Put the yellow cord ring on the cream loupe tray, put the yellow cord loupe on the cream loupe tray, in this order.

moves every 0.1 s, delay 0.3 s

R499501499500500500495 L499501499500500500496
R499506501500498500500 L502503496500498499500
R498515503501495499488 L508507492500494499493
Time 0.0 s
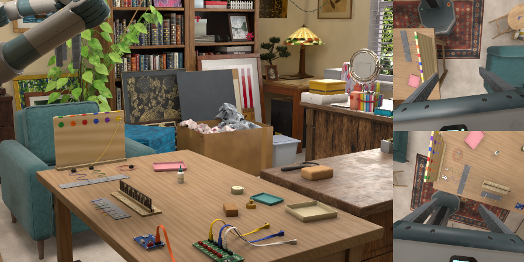C512 R377544757500600500562500422128e413492682 L355547878500600500437500578128e271495883

R498527507502490499500 L517513485500488498500
R497539511503486499490e511519510 L525519479499482497492
R497549514504482499500e513524513 L530523474499479495500
R497554516505480498491e514527515 L532525472499477495492
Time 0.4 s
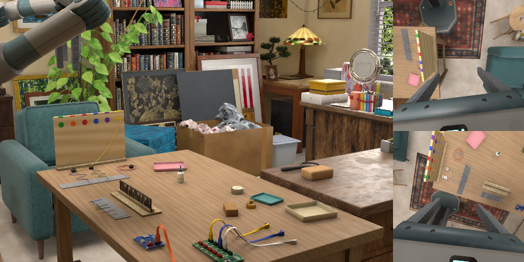C512 R377548758501600501566500425114e414495683 L357549876501600500433501574117e272495882

R496556516505479498500e515531516 L533526471499476495500
R496556516505479498490e514532516 L533526471499476495492
R496557516505479498500e513533516 L534526471499476494500
R496557517505479498490 L534526471499476494493
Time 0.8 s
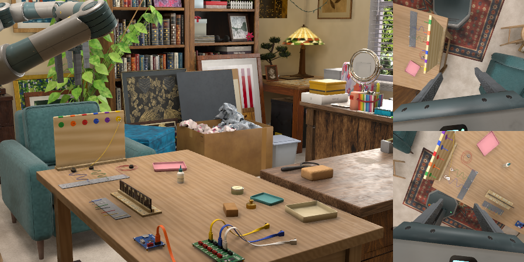C512 R377565764502600505581502441095e419503688 L368557867506600500416505555101e279496880

R495557517505479498500 L533526471499476494500
R495557517505479498490 L533526472499476495492e531500485
R495557516505479498500 L533526472499476495500
R495557516505479498491e508539513 L533525472499476495492
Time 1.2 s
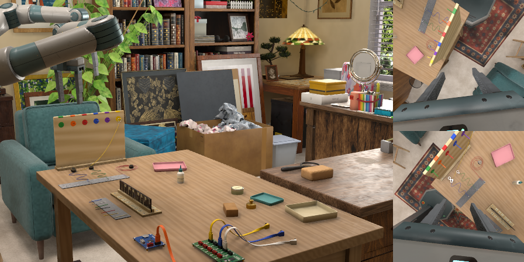C512 R376584769502599511593502463075e424515693 L379566858511599501405510529086e288496877

R495557517505480498500e507541513 L533525472500476494500
R495558517505481498493e505540513 L533525472500476494492
R494559519504483499500e503541517 L533525472499476494500
R493559520504485499495 L533526473499476494492
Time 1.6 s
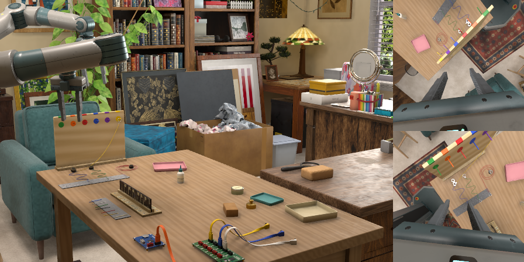C512 R375603775501599516599502486056e427528699 L390574848516599504401516501070e299496871

R493559521503489499500 L533527473499476494500
R492558522502493499497 L533529473499476495489
R492555522501496499500 L531533477499478495500
R492551521 L529540483499481496495e535519475
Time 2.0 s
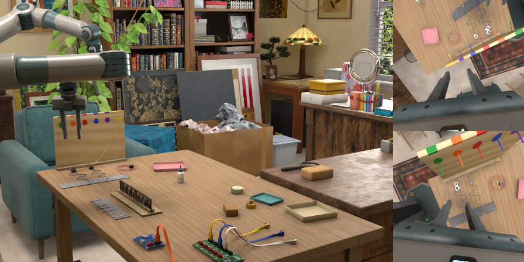C512 R373623782498598520600501505044e428543705 L402583839520598509406521474054e311498862

R493542517 L522540492500487497500
R494531513 L514534498
R496519508 L506523501
R497510504 L501512501
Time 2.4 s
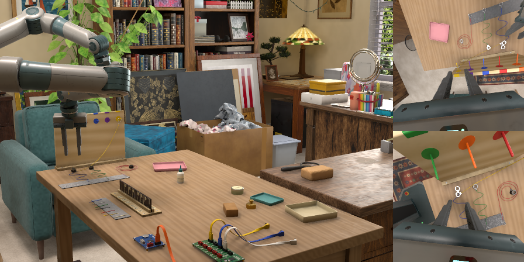C512 R371640789498598520600500508041e426555713 L412595833521597513415525453038e322503854

L498505501500500499500
L498502500
hold
hold
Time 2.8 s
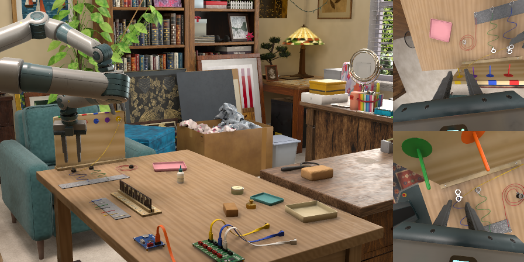C512 R370645791498598520600500508041e425559716 L414601833522597513417525451038e325506853

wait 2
R498500500 L498500500
L497500500
hold
R498501500
hold
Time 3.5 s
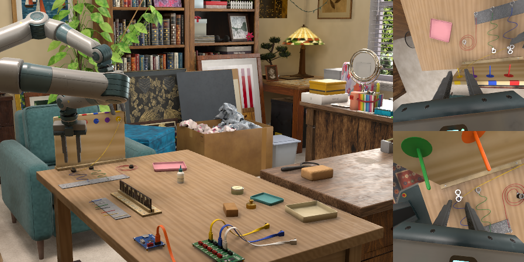C512 R370645791498598520600500508041e425559716 L414601833522597513417526451038e324506853

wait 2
R499509502 L499507502
R499518504 L500514503
R499526506e497513506 L501522505
R499528507e496514507 L503524506
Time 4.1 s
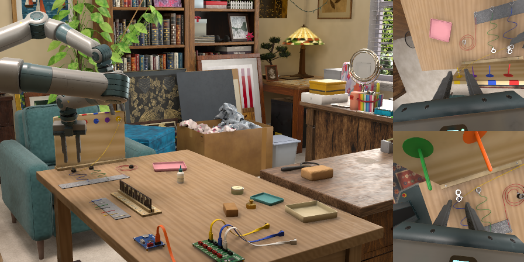C512 R370645791498598521600500508041e425560716 L414601833522597513417526451038e324507854

R499525506e497511506 L502522505
R499519504e497510504 L502517503
R498512502 L500511501
hold
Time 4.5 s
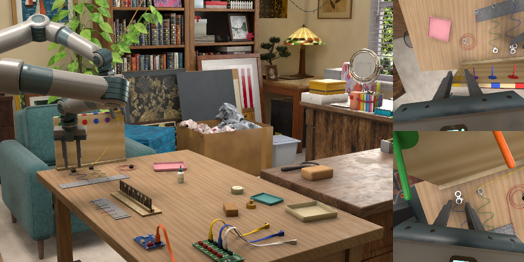C512 R370653793498598520600500508041e424565718 L415608835522597513417525451038e326511854

hold
R499501500500500500460 L499501500500500500462
R499500500
hold
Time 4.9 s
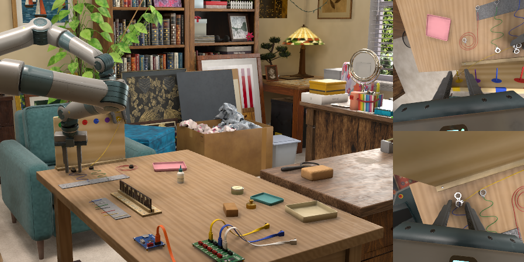C512 R370657794498598520600500508041e423567719 L415611835522597513417526451038e327513854

hold
hold
hold
hold
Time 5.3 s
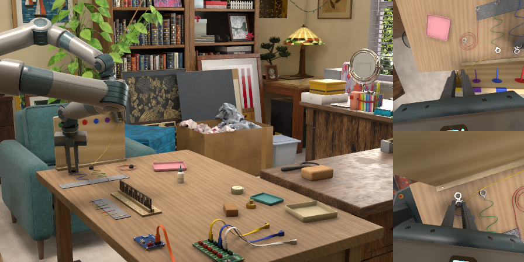C512 R370657794498598520600500508019e423567719 L415611835522597513417525451016e327513854

R499492498 L501498495
R500483495 L505496490
R501474492 L508495484
R502468489 L510496481500500499500
R506464489500502500500 L512497481
R512459490500504500500 L514497485499500497500e511503487
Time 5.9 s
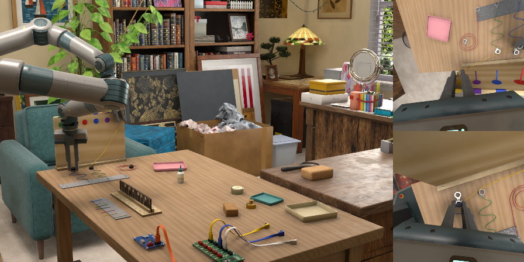C512 R370652792498598521600500508019e424564717 L417610833522597513417525451016e328513852

R521455494500507500500 L517498492497500495500
R530451498500511500500 L520498498496499493500
R539451501499514500500 L522497502494499492500
R545454503499516500500e503464477 L524497504493499491500
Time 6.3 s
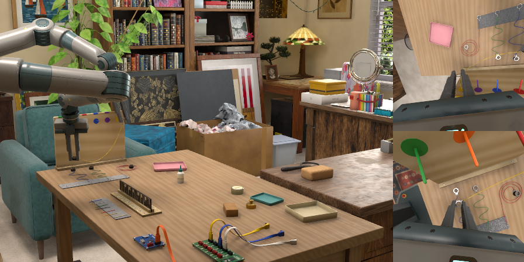C512 R374639789499598521600500504019e427554711 L422609827524596512417527451016e331514848

R550459503500518500500e501468478 L526497505493499490500
R554465503500520500500 L528496505493499489500
R557469502500521499500 L529496505493499489500
R560471502500522499500 L530495505492499488500
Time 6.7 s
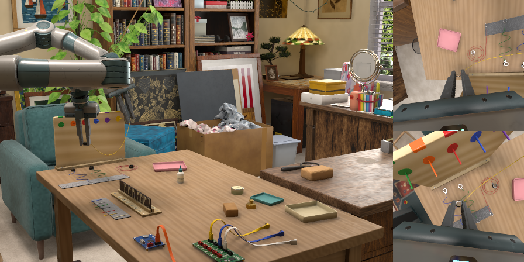C512 R389623789502598520599500487019e428543703 L430608828533594505421530447016e331518850

R561473503500522499500 L530495506492500488500
R561473503500523499500 L529496507492499488500
R560474503500522499500 L530495506492499488500e502522503
R560474502500522499500 L530495505492499488500e505522500
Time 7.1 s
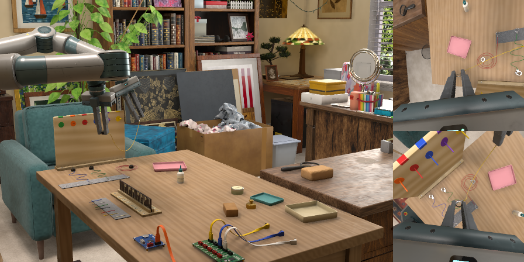C512 R409613790507598519593500463019e428537696 L441607829544590497425535444016e331524853

R556475501500521500500 L528495504493499489500
R552477501500519499500 L525496505494499490500
R540482502500515499500 L519497504495499492500
R528487502500511499500 L513497503496500494500
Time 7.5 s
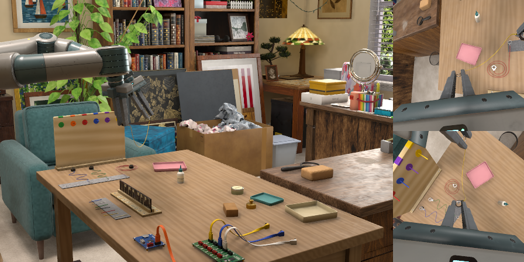C512 R429604790512598517580500441019e427533694 L451605831555583490430539440016e332531854

R515493501
L502499501499500498500
hold
hold
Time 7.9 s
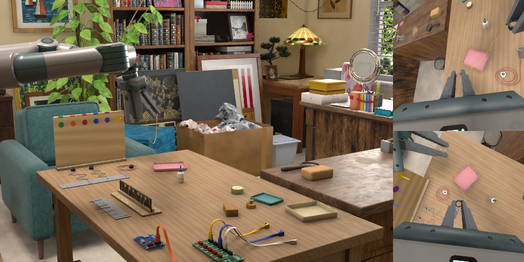C512 R441599791514598515571500429019e427531696 L457604832561578486433540437016e332535854

hold
hold
hold
hold
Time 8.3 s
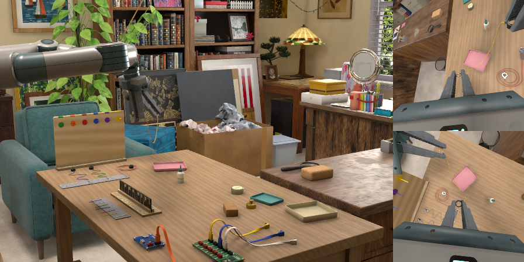C512 R441599790515598515570500429019e427531696 L457604832561578486434541437016e332536854

hold
hold
hold
hold
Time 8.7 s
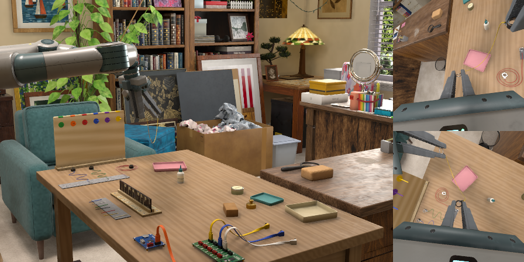C512 R441599790515598515570500429019e427531696 L457604832561578486434540437016e332536854

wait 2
B501496499
B503490498
R500500499 B505484497
B506477495
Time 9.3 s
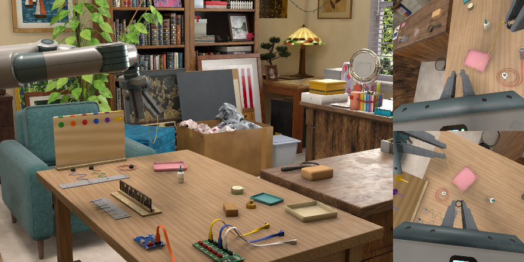C512 R441599790515598514570500429019e427531695 L458604832561578485433541437016e333536853

L500501498 B508470493
B510464492
B511459490
B512454489
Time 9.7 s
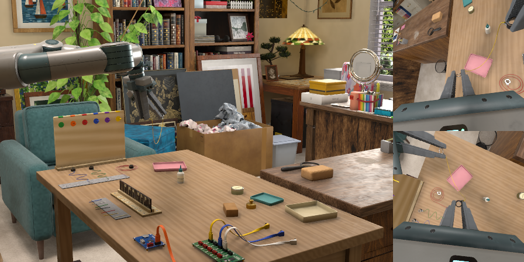C512 R450599782515598514569500428019e435531687 L467604824561578484433540438016e343536847

B513450489
B515445488
B516440486
B517437485
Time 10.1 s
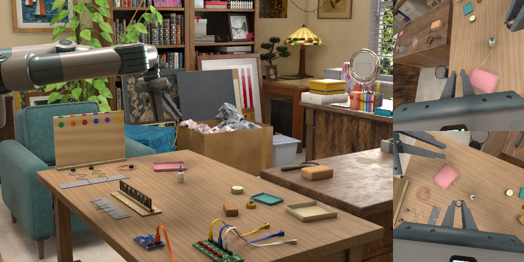C512 R468599765515598514567500426019e449531670 L486604805560578483431540440016e362536832

B517435485
B518432485
B518430484
B519429484
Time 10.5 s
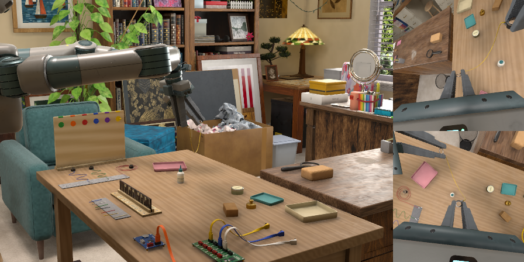C512 R491599739516598513564500423019e468531646 L511604780559578480428540443016e388536812

B519429484
B519430484
B518431484
B518432484
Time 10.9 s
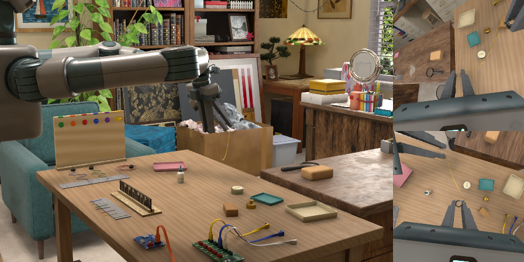C512 R516599710516598513560500420019e489531618 L538604749559578477426540447016e417536787

B517434485
B517437485
B516440486
B515444487
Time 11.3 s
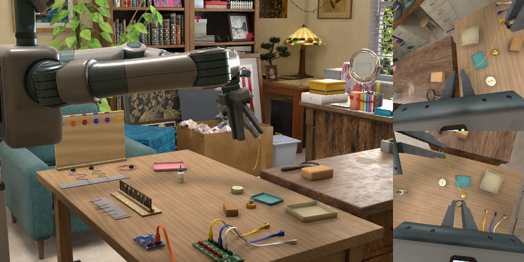C512 R539599680517598512556500417019e507531589 L562604718557578475423540450016e443536762

B514448489
B512453489
B511458490
B510464492
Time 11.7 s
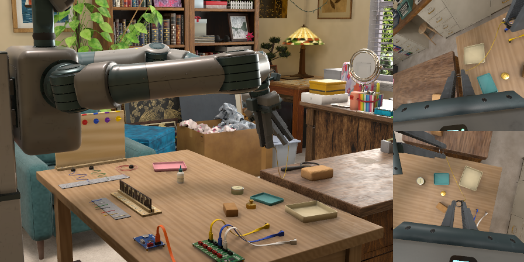C512 R557599654517598511553500415019e522531565 L582604692556578473421540453016e464536740

B508470494
B506476494
B505483496
B503490498
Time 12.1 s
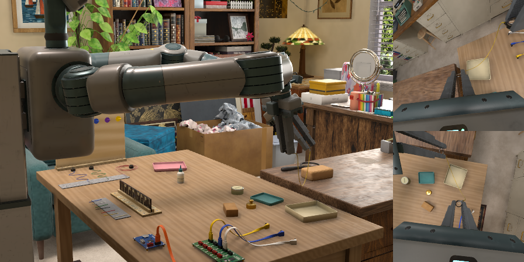C512 R568599637518598511551500414019e531531549 L594604674556578471420540455016e478536726

B501496499
hold
hold
hold
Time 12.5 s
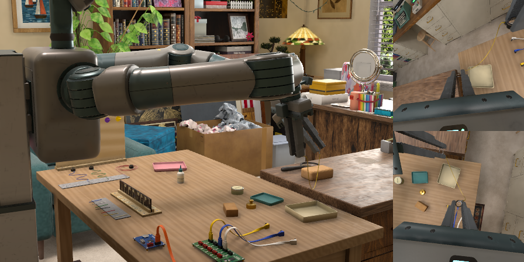C512 R571599632518598511550500414019e534531544 L598604668555578471420540456016e482536721

hold
hold
L498500501
hold
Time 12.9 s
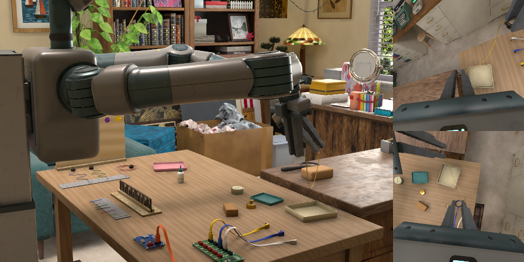C512 R571599632518598510550500414019e533531544 L597604668555578471420540456016e482536720

hold
hold
hold
hold
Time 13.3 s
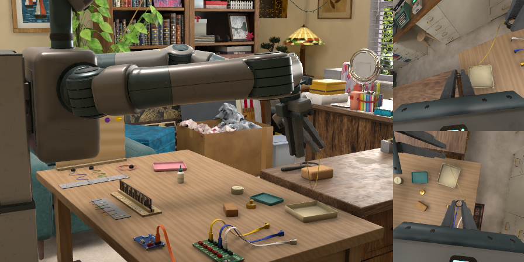C512 R571599632518598510550500414019e533531544 L597604668555578471420541456016e482536721

R498503500 L498511500
R498506500 L498523500
R498512500 L498540499
R499515500 L498552499
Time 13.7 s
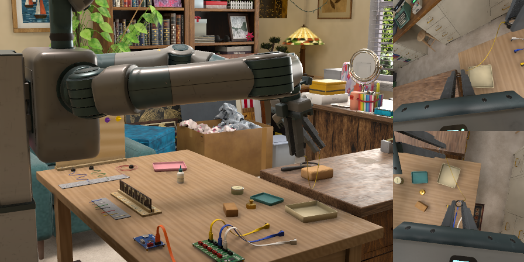C512 R571599632518598510550500414019e534531544 L597605668555578471420541456016e482536720

R499518500 L498561499e504540489
R499519500 L499565499e504545485
R499519499500501500500 L498566499e503549483
R499519499 L498565499500500499500e501549481
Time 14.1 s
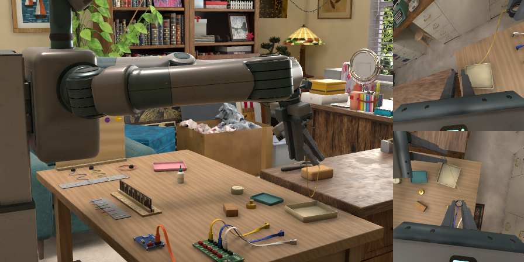C512 R571604632518598510550500414019e534534543 L597620668555578470420540456016e483546719

R499516499 L498559500e500546480
R498513500 L498550500e500541479
L498537499e500532481
L498525500500500500516e499523484
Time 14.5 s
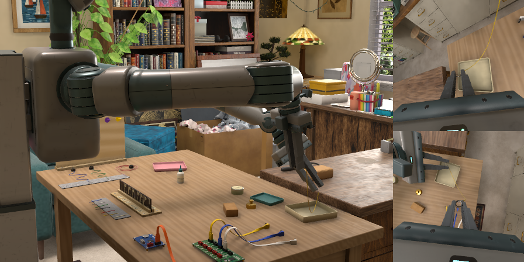C512 R571610631518598510550500413019e534537543 L598642668555578470420540456016e483562714

L497514500
hold
hold
L498500500
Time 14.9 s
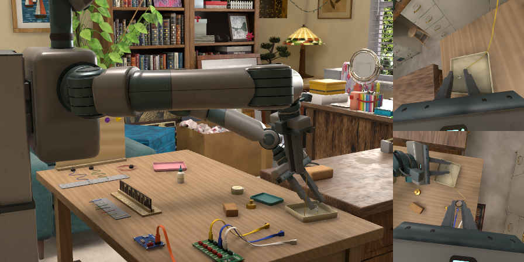C512 R571612631518598510550500413019e534537543 L598652667555578470420540456032e483570709

L498500500
hold
hold
hold
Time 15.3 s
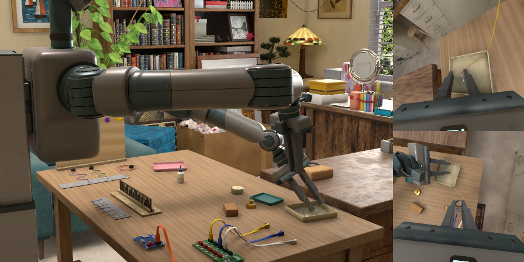C512 R571612631518598510550500413019e534537543 L598653667555578470420540456032e483570709

hold
hold
L497499500
hold
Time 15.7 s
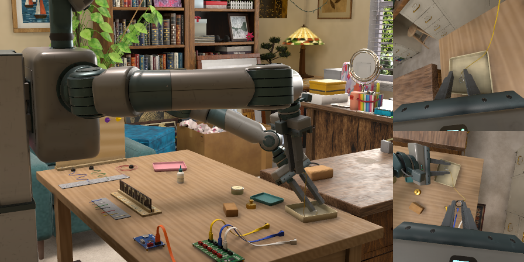C512 R571612631518598510550500413019e534537543 L598653667555578470420540456032e483570709

hold
hold
L495488502
R499500501 L492475504
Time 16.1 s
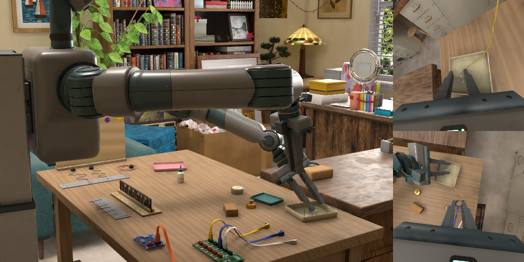C512 R571612631518598510550500413019e534537543 L597653667555578470420540456032e483570709

R501500504 L486458509
R503499510 L481449514501500501500e494450536
R509498523 L475446525502500502500e491444540
R516497536500500499500 L472448535504501503500
R521497546 L469453543505501505500
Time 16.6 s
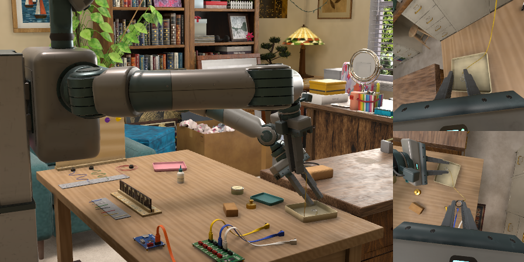C512 R572612632518598510549500413019e534537545 L595644669556578470420541456032e482559719

R524496551 L468455547505501505500
R525496553 L468456548505501506500
R525499552 L468456548506501505500e476463533
R523512548 L470459545506501505500e478466527
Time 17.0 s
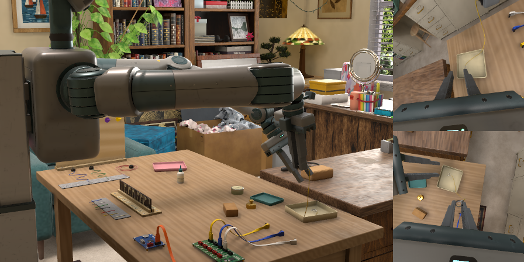C512 R578611643517598510550500413018e537538559 L587627681553581474418540458032e477542733

R520530541 L472464540505501505500e480470522
R515549527 L479473530504500504500e486481515
R509561514 L486483519e492490509
R504567504 L492490511502500502500e496496504
